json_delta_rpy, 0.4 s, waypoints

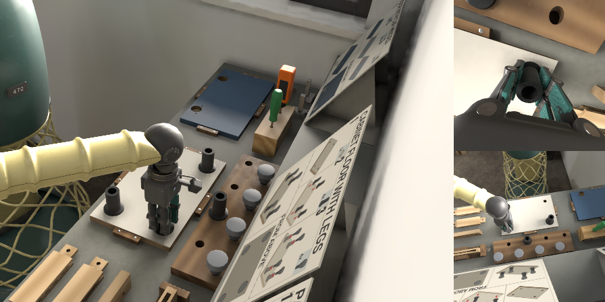R 748 -2 48, 0 0 -100, 27 -96 0, 30. Camera 1275 -551 894, -43 64 -63, 79 61 9

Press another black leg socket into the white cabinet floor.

{"arm": {"position": {"x": 0.3, "y": -0.2, "z": -9.8}, "grip": 0.00}}
